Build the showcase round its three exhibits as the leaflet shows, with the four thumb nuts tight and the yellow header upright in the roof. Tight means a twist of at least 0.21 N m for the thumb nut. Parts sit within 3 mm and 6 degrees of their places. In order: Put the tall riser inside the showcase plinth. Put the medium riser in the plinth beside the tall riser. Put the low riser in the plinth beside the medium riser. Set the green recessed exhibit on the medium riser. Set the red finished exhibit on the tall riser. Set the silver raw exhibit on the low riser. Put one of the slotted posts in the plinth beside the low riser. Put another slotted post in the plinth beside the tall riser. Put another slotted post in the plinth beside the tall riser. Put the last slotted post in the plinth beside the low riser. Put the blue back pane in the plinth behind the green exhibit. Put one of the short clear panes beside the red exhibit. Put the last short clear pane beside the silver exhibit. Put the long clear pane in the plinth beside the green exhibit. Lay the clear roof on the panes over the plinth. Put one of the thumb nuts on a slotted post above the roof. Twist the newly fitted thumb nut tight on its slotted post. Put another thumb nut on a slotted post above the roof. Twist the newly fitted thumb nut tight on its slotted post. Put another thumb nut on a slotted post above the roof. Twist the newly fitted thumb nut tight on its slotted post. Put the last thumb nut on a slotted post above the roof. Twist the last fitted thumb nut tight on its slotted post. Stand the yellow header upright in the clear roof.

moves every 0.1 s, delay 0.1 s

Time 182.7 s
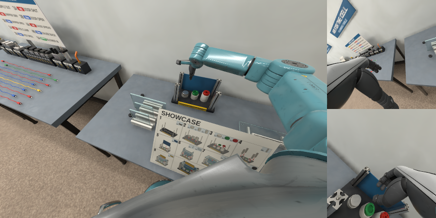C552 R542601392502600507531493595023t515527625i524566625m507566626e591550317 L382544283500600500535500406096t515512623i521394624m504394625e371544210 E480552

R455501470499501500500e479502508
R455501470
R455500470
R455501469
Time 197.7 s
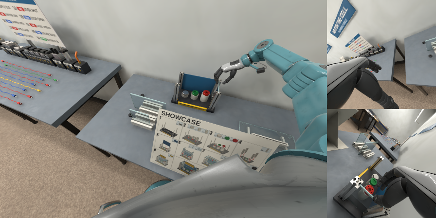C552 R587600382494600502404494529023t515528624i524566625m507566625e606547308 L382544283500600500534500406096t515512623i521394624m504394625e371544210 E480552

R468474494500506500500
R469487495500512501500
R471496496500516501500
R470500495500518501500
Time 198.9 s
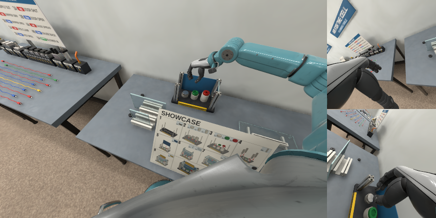C552 R539594372497600505442494581023t515528624i524566625m507566625e610543306 L382544283500600500535500406096t515512623i521394624m504394625e371544210 E480552

R454508483500519501500
R454508481501520501500
R453509478501520500500
R452508476500519500500e451510525
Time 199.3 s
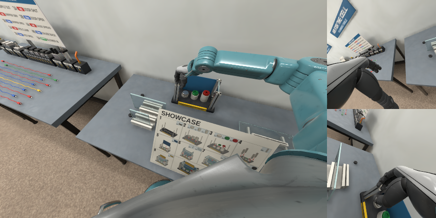C552 R519597364498600506467494594023t515528624i524566625m507566625e596548315 L382544283500600500535500406096t515512623i521394624m504394625e371544210 E480552

R452509475500518500500
R453509474500518500500
R454510472500518500500
R454508471500517500500e437512508
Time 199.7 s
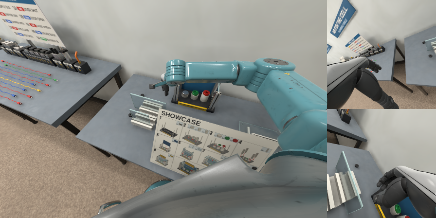C552 R502600355500600506489494599023t515528624i524566625m507566625e579551322 L382544283500600500535500406096t515512623i521394624m504394625e371544210 E480552

R454508470500517500500e436511502
R456508470500517500500e436512496
R459509471500516500500e440509492
R463508474500515500500e446499490
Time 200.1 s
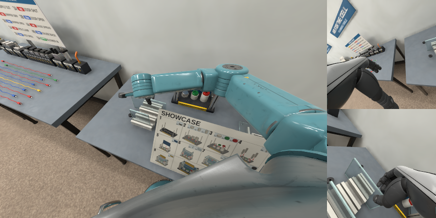C552 R483604343501600506515494599023t515528624i524566625m507566625e552557323 L382544283500600500535500406096t515512623i521394624m504394625e371544210 E480552

R471506480500512500500e456492491
R479503485500509500500e468491492
R489502492500505500500e483495495
hold
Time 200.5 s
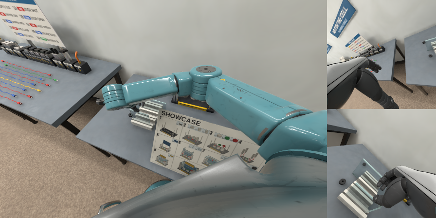C552 R471606334502600506532493594023t515528624i524566625m507566625e533555319 L382544283500600500535500406096t515512623i521394624m504394625e371544210 E480552

hold
hold
hold
hold
hold
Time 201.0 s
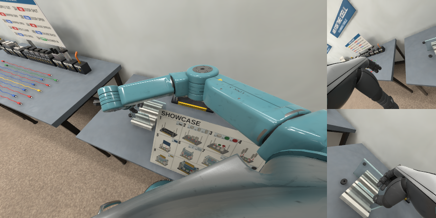C552 R470607333502600506534493594023t515528624i524566625m507566625e532555318 L382544283500600500535500406096t515512623i521394624m504394625e371544210 E480552

R498507501e498498500
R497515503e495497499
R497519502e495501498
R498520501e497506497
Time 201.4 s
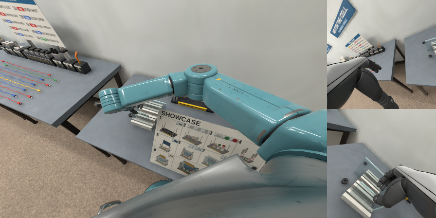C552 R469611334502600506534493594023t515528624i524566625m507566625e530554318 L382544283500600500535500406096t515512623i521394624m504394625e371544210 E480552

R500518500
R500513501
R500507500
hold
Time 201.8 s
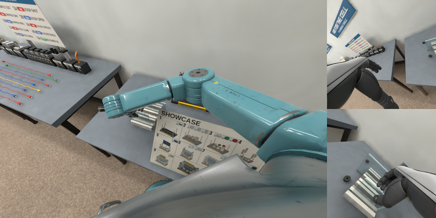C552 R469617334502600506534493594023t515528624i524566625m507566625e530557317 L382544283500600500534500406096t515512623i521394624m504394625e371544210 E480552

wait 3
Rt500504500i500495500m500495500
hold
Ri500495500m500495500
Rt500503500i500495500m500495500
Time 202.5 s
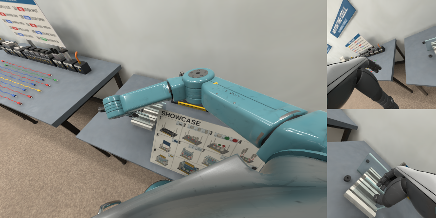C552 R468617334502600506534494594017t515531624i524563625m507563625e530557317 L382544283500600500535500406096t515512623i521394624m504394625e371544210 E480552

Rt500503500i500495500m500495500
Ri500495500m500495500
Rt500503501i500495500m500495500
Rt500503501i500494500m500495500
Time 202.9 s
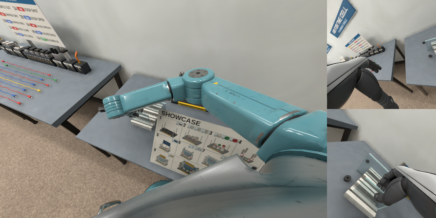C552 R468617334502600506534493594007t515534624i524556626m507556625e530557317 L382544283500600500535500406096t515512623i521394624m504394625e371544210 E480552

Rt500504500i500495500m500495500
Rt500504500
Rt501508497i499497498m499497498
Rt501514495i498494497m499495497
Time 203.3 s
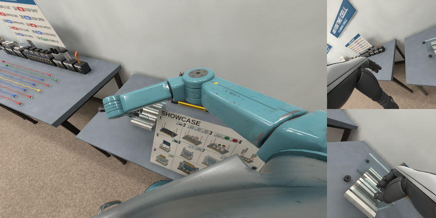C552 R468617334502600506534493594002t515535625i524552626m507552626e530557317 L382544283500600500535500406096t515512623i521394624m504394625e371544210 E480552

Rt502519492i497492496m499493495
Rt502517494
Rt502517494i498491497m499492496
hold
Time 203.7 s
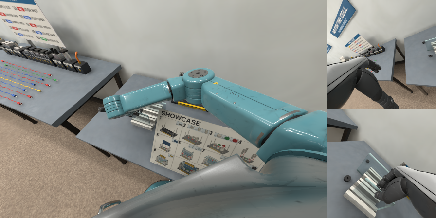C552 R469617334502600506534494594000t515538624i523552625m507552625e530557317 L382544283500600500535500406096t515512623i521394624m504394625e371544210 E480552

hold
R500488500
R501476500
R504464501e504475508
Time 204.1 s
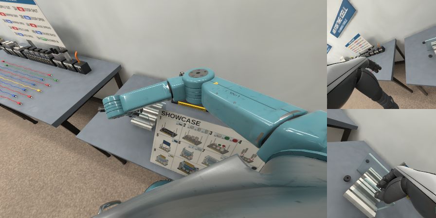C552 R468614334502600506534493594000t515537624i524552626m506552625e530555318 L382544283500600500535500406096t515512623i521394624m504394625e371544210 E480552

R508459502e508460511
R516465503499495500500e517460512
R525477504499489500500e533472513
R537483505499484500500e549481513
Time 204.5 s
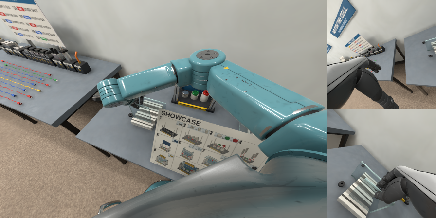C552 R472600335502600506531494595000t515537624i524552626m506552625e534543321 L382544283500600500534500406096t515512623i521394624m504394625e371544210 E480552

R545484507499482500500e562484511
R548484508499482500500e569485506
R548485507499482500500e570486499
R544485507499481500500e568492492
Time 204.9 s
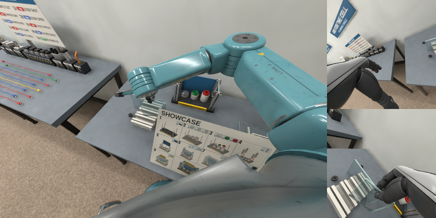C552 R489594337500600505507495600000t515537624i524552626m506552625e558536326 L382544283500600500534500406096t515512623i521394624m504394625e371544210 E480552

R540486508499481500500e564497486
R538487510499482500500
R539486513499482500500
R540485516499481500500
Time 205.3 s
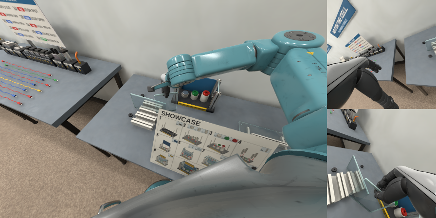C552 R507588341498600504480495598000t515537624i524552626m506552625e586534321 L382544283500600500534500406096t515512623i521394624m504394625e371544210 E480552

R540485518499481500500
R541485520499481500500
R542484522499481500500
R543483524499482500500
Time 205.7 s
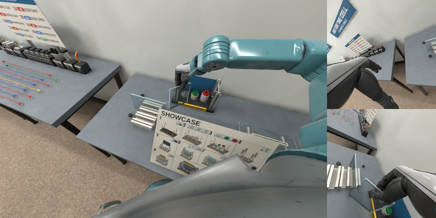C552 R523582348497600502454497589000t515537624i524552626m506552625e608533308 L382544283500600500534500406096t515512623i521394624m504394625e371544210 E480552

R543483526499482500500
R543483528499481499500
R543482530499482499500
R542482531499482499500
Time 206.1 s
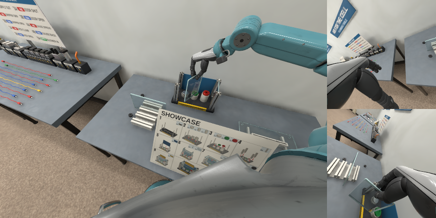C552 R541575359497600500432498574000t515537624i524552626m506552625e617533298 L382544283500600500535500406096t515512623i521394624m504394625e371544210 E480552

R540483531500483500500
R537485529500484500500e490494512
R533487527500485499500e486491516
R525489522500488499500
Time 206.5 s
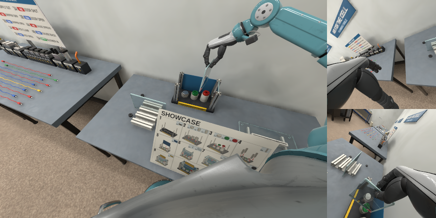C552 R558568372497600498417498555000t515537624i524552626m506552625e615532300 L382544283500600500534500406096t515512623i521394624m504394625e371544210 E480552

R518492516500491499500
R510495508500495499500
hold
hold
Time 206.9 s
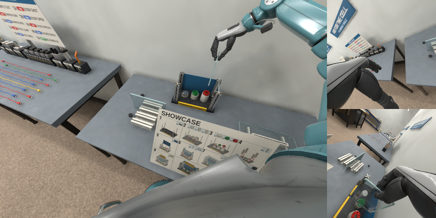C552 R566564378497600497410499543000t515537624i524552626m506552625e610530305 L382544283500600500534500406096t515512623i521394624m504394625e371544210 E480552

hold
hold
B501501505
Rt501517494i497491496 B506506519
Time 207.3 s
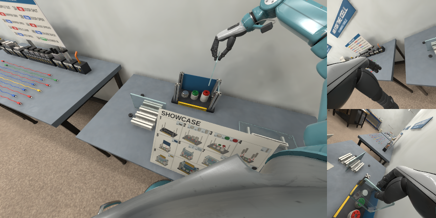C552 R566564378498600497410499543000t515537624i524552626m506552625e610530305 L382544283500600500534500406096t515512623i521394624m504394625e371544210 E480552

B511511537
B514515548
B514515548
B511512537
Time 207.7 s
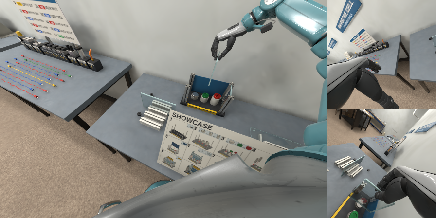C552 R566564378498600497410499543000t514537624i523552625m506552625e610530305 L382544283500600500535500406096t515512623i521394624m504394625e371544210 E480552

B506506519
R503500500
hold
hold
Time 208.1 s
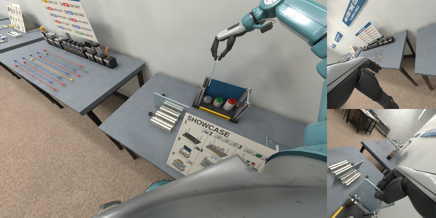C552 R567564378498600497410500543000t514537624i523552625m506552625e610530305 L382544283500600500534500406096t515512623i521394624m504394625e371544210 E480552

hold
hold
hold
hold
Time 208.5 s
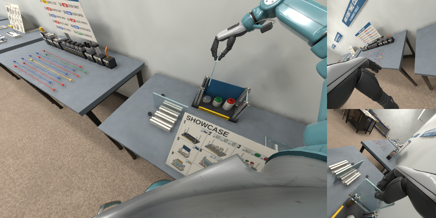C552 R567564379498600497410499543000t514537624i523552625m506552625e610530306 L382544283500600500535500406096t515512623i521394624m504394625e371544210 E480552

R501506508
R501513518
R501520525
R502523527
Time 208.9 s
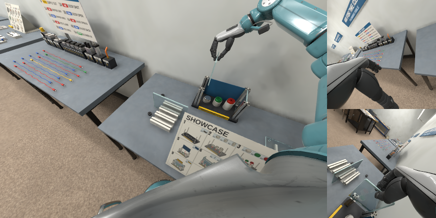C552 R567568383498600497410499543000t514537624i523551625m506552625e605531310 L382544283500600500535500406096t515512623i521394624m504394625e371544210 E480552

R502522520
R501519511
R501512504
hold
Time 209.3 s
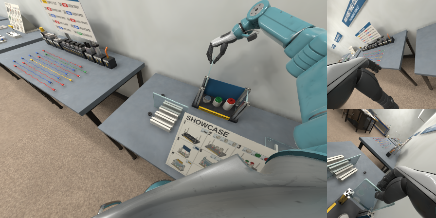C552 R568576390498600497410499543000t514537624i523551625m506552625e599533314 L382544283500600500535500406096t515512623i521394624m504394625e371544210 E480552

hold
hold
R500500500
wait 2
R500501500501501501500
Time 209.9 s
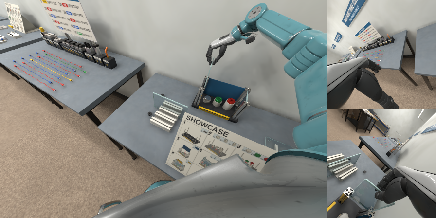C552 R568577391498600497410499543000t514537624i523551625m506552625e599534314 L382544283500600500535500406096t515512623i521394624m504394625e371544210 E480552

R500501500502503503500
R500502500503504503500
R500501500503504503500
hold
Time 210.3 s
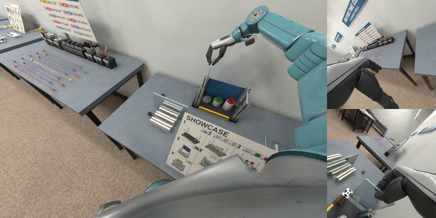C552 R567578391495600500412496546000t514537624i523551625m506552625e601535313 L382544283500600500534500406096t515512623i521394624m504394625e371544210 E480552

R500500500500501501500
hold
hold
hold
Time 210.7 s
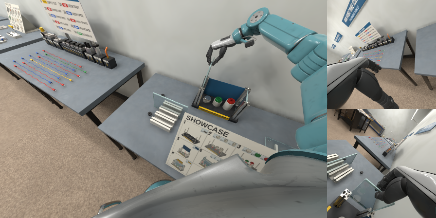C552 R567578391493600501413494548000t514537624i523551625m506552625e603535312 L382544283500600500535500406096t515512623i521394624m504394625e371544210 E480552

R499500500
R499500499501501500500
R499501499
hold
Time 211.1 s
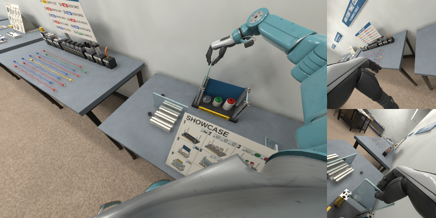C552 R567578391493600502413493549000t514537624i523551625m506552625e603535311 L382544283500600500535500406096t515512623i521394624m504394625e371544210 E480552

R500501500
R500502500
R500503500
R500503500
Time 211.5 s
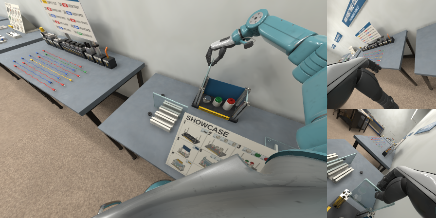C552 R567579391493600502413493549000t514537624i523551625m506552625e604536311 L382544283500600500535500406096t515512623i521394624m504394625e371544210 E480552

R500502500
hold
hold
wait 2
R500508500
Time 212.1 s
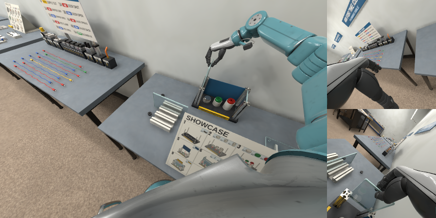C552 R567580391493600502413493549000t514537624i523551625m506552625e604536311 L382544283500600500535500406096t515512623i521394624m504394625e371544210 E480552

R500517500
R500527500
R500532500
R500536500e498511500
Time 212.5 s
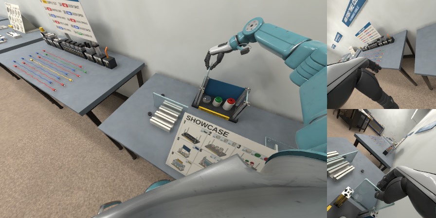C552 R567588391493600502413493549000t514537624i523551625m506552625e604540311 L382544283500600500535500406096t515512623i521394624m504394625e371544210 E480552

R500537500e496511503
R500536500
R500535500
R500529500
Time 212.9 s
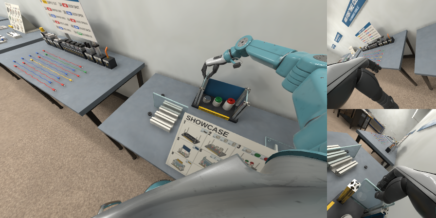C552 R567602391493600502413493549000t514537624i523551625m506552625e602544312 L382544283500600500535500406096t515512623i521394624m504394625e371544210 E480552

R500522500
R500514500
R500509500
R500507500
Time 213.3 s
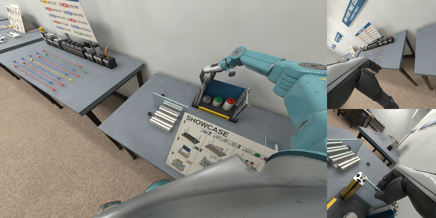C552 R567612391493600502413493549000t514537624i523551625m506552625e600549312 L382544283500600500535500406096t515512623i521394624m504394625e371544210 E480552

R500506500
R500504500
hold
hold
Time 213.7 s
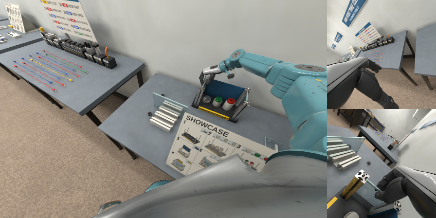C552 R567614391493600502413493549001t514537625i523552626m506552625e600550313 L382544283500600500535500406096t515512623i521394624m504394625e371544210 E480552

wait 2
Rt501509498i499496499m500496498
Rt501500500i500499500m500499500
Rt500499500i500501500m500501500
Rt500499500i500502500m500502500
Rt500499500i500503500m500503500
Rt500498500i500503500m500503500
Rt500491499i500511500m500510500
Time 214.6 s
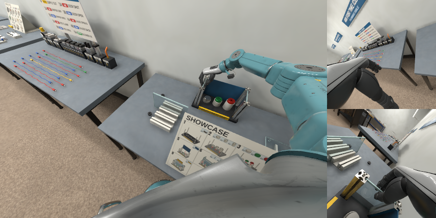C552 R567614391493600502413493549005t514534625i523554626m506555625e599550312 L382544283500600500535500406096t515512623i521394624m504394625e371544210 E480552

Ri500511500m500510500
Rt501495500m500508500
Rt501499500m500504500
hold
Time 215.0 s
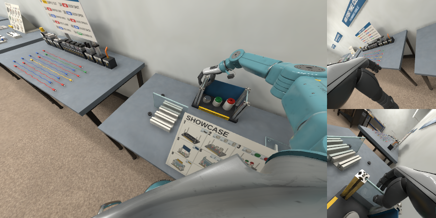C552 R567614391493600502413493549023t515527624i523565626m506565625e599550313 L382544283500600500535500406096t515512623i521394624m504394625e371544210 E480552

hold
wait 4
R500494500
R500483500
R495474499500501500500
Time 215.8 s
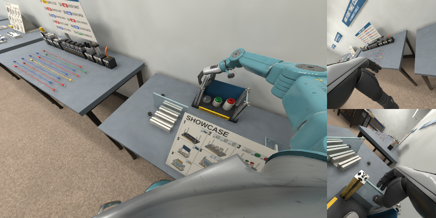C552 R567612391493600502413493549023t515527624i523565626m506566625e600550312 L382544283500600500535500406096t515512623i521394624m504394625e371544210 E480552

R487471498500503500500
R482477498500507500500
R483488498500513499500e511486493
R481497498499517500500e508487495
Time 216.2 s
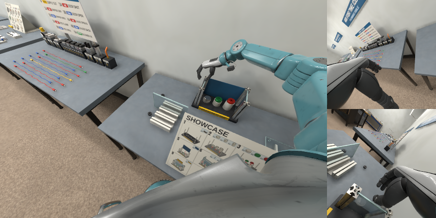C552 R561602390495600503419494558023t515527624i523565626m506566625e605543310 L382544283500600500535500406096t515512623i521394624m504394625e371544210 E480552

R476501497500519500500
R472502496500519500500
R472502496500519500500
R475501496500519501500
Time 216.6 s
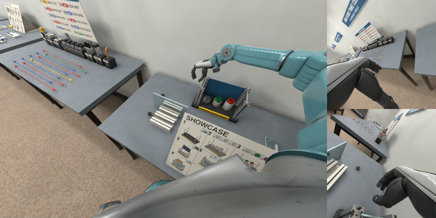C552 R552602389496600504435495576023t515527624i523565626m506566625e606540309 L382544283500600500535500406096t515512623i521394624m504394625e371544210 E480552

R477501495500518501500
R479501494500518500500
R479502492500519500500
R479502491500520500500
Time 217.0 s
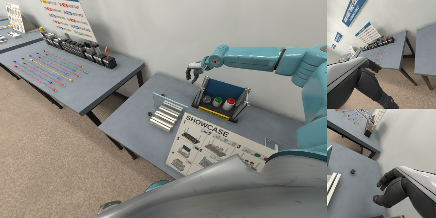C552 R542603386497600505456495590023t515527624i523565626m506566625e603537311 L382544283500600500535500406096t515512623i521394624m504394625e371544210 E480552

R479502489500520500500
R480501488501519500500
R479501486501519500500e482499511
R479502484500519500500
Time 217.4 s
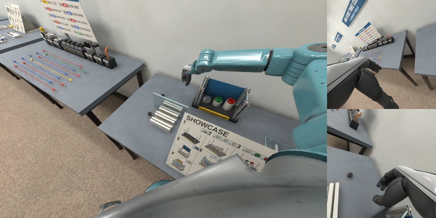C552 R534604382498600506483494598023t515527624i523565626m506566625e599538314 L382544283500600500535500406096t515512623i521394624m504394625e371544210 E480552

R478502482500519500500
R479503480500519500500
R479502478500519500500
R478502477499519500500
